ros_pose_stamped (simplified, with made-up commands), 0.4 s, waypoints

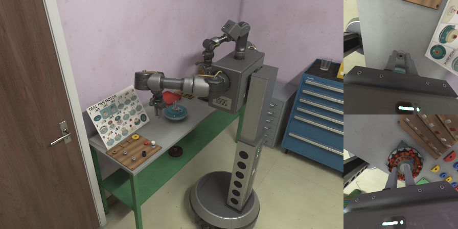R 448 -367 185, 0 0 -100, 73 -68 -1, 19. L 485 223 124, 0 1 -100, 100 -8 0, 23. Base. Camera -487 1381 1121, 50 -67 -55, -80 -59 0
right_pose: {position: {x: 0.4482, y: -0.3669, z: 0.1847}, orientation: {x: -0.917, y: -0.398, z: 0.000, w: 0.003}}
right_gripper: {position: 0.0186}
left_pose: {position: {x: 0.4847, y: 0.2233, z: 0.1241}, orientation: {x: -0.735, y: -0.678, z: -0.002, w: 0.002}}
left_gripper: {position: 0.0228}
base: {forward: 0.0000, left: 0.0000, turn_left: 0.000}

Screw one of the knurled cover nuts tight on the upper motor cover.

right_pose: {position: {x: 0.4482, y: -0.3671, z: 0.1846}, orientation: {x: -0.917, y: -0.398, z: 0.000, w: 0.003}}
left_pose: {position: {x: 0.4672, y: 0.0853, z: 0.1501}, orientation: {x: -0.545, y: -0.839, z: -0.001, w: 0.000}}
left_gripper: {position: 0.0150}
